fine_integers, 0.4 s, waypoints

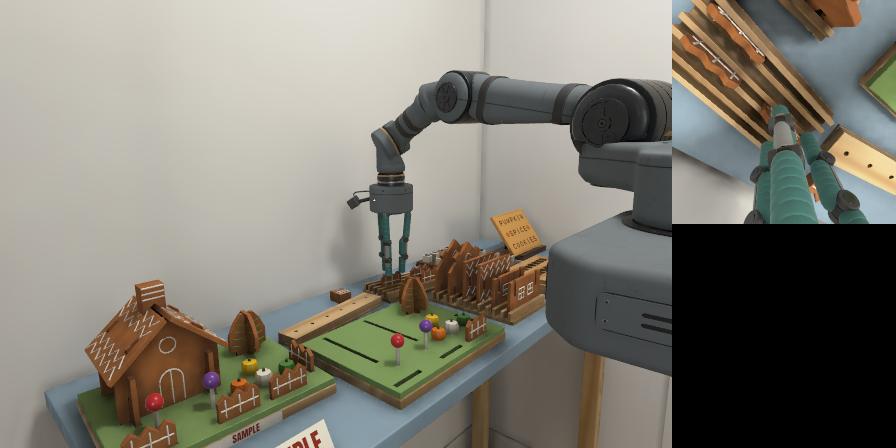R 667 -226 67, 1 -1 -100, -99 16 -1, 32. Base. Camera -9 572 381, 72 -66 -19, -68 -73 -4
66679,-22639,6703,-20384,23881,-148,3212,0,0,0

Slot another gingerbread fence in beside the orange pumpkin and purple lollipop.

66640,-22705,4976,-20324,23924,-146,3213,3,-1,0
